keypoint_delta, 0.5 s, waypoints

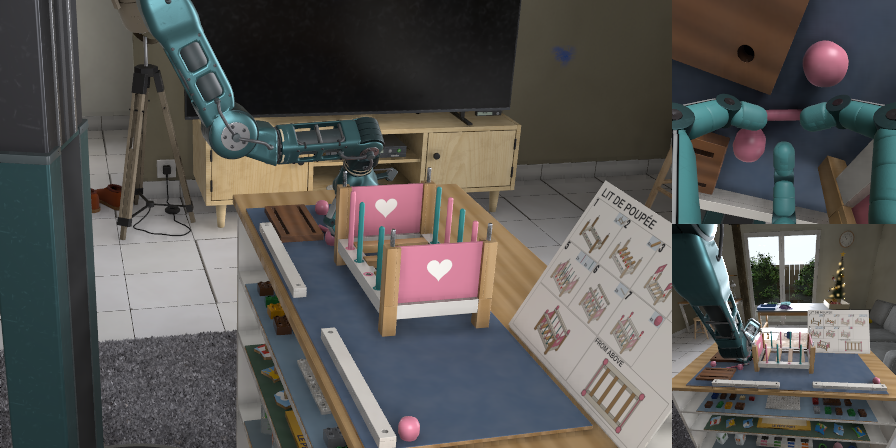R 67 765 1892, 0 100 0, 13 0 -99, 30, tips 0 -24 137, 20 12 136, -20 12 136. Base. Camera 795, 1 36 93, 100 -4 0

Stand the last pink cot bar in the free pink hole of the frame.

R500520500500501504501501495t500500500i500501500m499500500 B500500500
